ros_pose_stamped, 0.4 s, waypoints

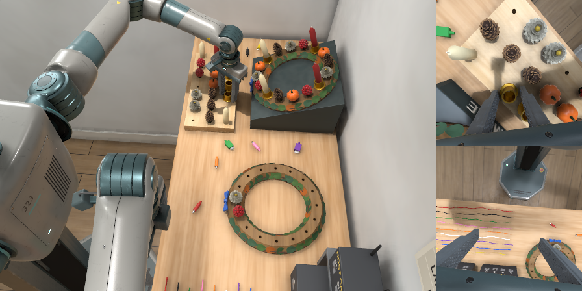R 412 -101 378, 0 0 -100, 0 100 0, 128. L 473 611 50, 0 0 -100, -85 52 0, 46. Base. Camera 578 -341 1091, -9 57 -82, 99 14 -1
right_pose: {position: {x: 0.4123, y: -0.1011, z: 0.3777}, orientation: {x: 0.000, y: -1.000, z: 0.001, w: 0.001}}
right_gripper: {position: 0.1280}
left_pose: {position: {x: 0.4728, y: 0.6111, z: 0.0501}, orientation: {x: 0.490, y: -0.872, z: -0.001, w: 0.001}}
left_gripper: {position: 0.0457}
base: {forward: 0.0000, left: 0.0000, turn_left: 0.000}

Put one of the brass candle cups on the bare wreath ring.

right_pose: {position: {x: 0.4122, y: -0.1011, z: 0.3777}, orientation: {x: 0.000, y: -1.000, z: 0.000, w: 0.001}}
left_pose: {position: {x: 0.4727, y: 0.6108, z: 0.0503}, orientation: {x: 0.490, y: -0.872, z: -0.001, w: 0.001}}
left_gripper: {position: 0.0057}
base: {forward: -0.0002, left: 0.0002, turn_left: 0.000}
